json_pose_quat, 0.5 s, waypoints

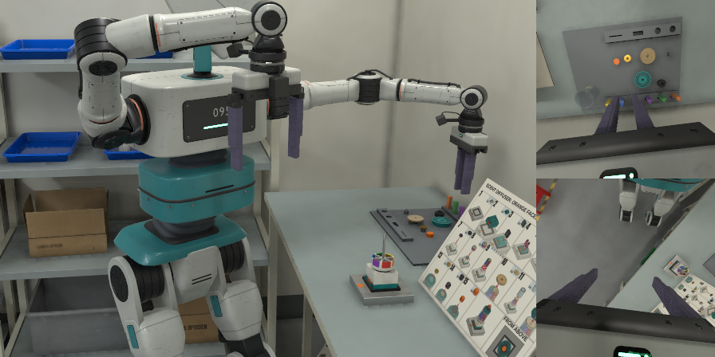R 431 -93 1166, 0 0 -100, 0 100 0, 128. L 359 678 925, 0 -2 -100, -88 47 -1, 28. Base. Camera 1350 -830 1514, -74 60 -31, 62 78 1
{"right": {"position": [0.431, -0.093, 1.166], "rotation": [0.000, 0.000, 1.000, 0.000], "gripper": 0.128}, "left": {"position": [0.359, 0.678, 0.925], "rotation": [0.006, 0.516, -0.856, 0.007], "gripper": 0.028}, "base": [0.000, 0.000, 0.000]}

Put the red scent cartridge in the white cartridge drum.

{"left": {"position": [0.351, 0.719, 0.865], "rotation": [0.000, 0.509, -0.861, 0.003]}}
